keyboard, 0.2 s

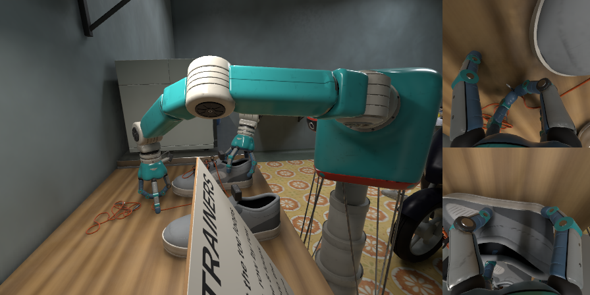R 47 310 697, -26 92 -31, 81 3 -58, 91, tips 0 -57 123, 59 0 123, 0 48 123, -54 0 123. L -219 355 604, -1 100 -1, 94 1 35, 0, tips 0 6 112, 75 0 122, 0 -6 112, -75 0 122. Base. Camera 364, -1 30 95, 100 3 0

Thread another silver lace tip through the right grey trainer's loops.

R> x15 thumb 0 1 -1 L> f1 thumb 0 8 6 index 0 0 1 middle 0 -11 8
